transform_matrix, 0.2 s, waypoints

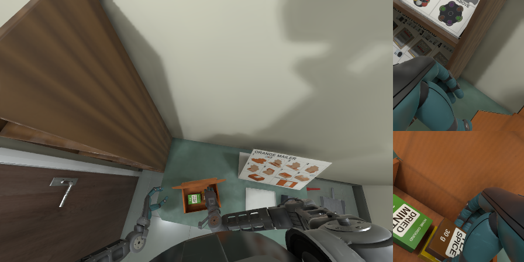R 114 -61 884, 1 0 -100, 100 -8 1, 49, tips 15 10 124, 21 75 125, 4 74 125, -13 74 122. L 192 179 1008, 31 -81 -50, -93 -37 1, 36, tips 15 -21 125, 21 -72 125, 4 -73 125, -13 -73 122. Base. Head -12 69. Camera 215 -11 1809, 35 -8 -93, -21 -98 0
right matrix: 0.084 0.996 0.008 0.114 0.996 -0.084 -0.003 -0.061 -0.002 0.008 -1.000 0.884; gripper: 0.049; thumb: 0.015 0.010 0.124; index: 0.021 0.075 0.125; middle: 0.004 0.074 0.125; ring: -0.013 0.074 0.122
left matrix: 0.188 -0.931 0.314 0.192 -0.461 -0.366 -0.808 0.179 0.867 0.008 -0.498 1.008; gripper: 0.036; thumb: 0.015 -0.021 0.125; index: 0.021 -0.072 0.125; middle: 0.004 -0.073 0.125; ring: -0.013 -0.073 0.122
base: 0.000 0.000 0.000
head: -0.211 1.201

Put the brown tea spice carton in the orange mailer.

right matrix: 0.080 0.997 0.004 0.115 0.997 -0.080 0.001 -0.061 0.001 0.004 -1.000 0.861; gripper: 0.035; thumb: 0.015 0.029 0.122; index: 0.021 0.065 0.123; middle: 0.004 0.069 0.124; ring: -0.012 0.072 0.122
left matrix: 0.188 -0.931 0.314 0.193 -0.460 -0.366 -0.809 0.179 0.868 0.008 -0.497 1.008
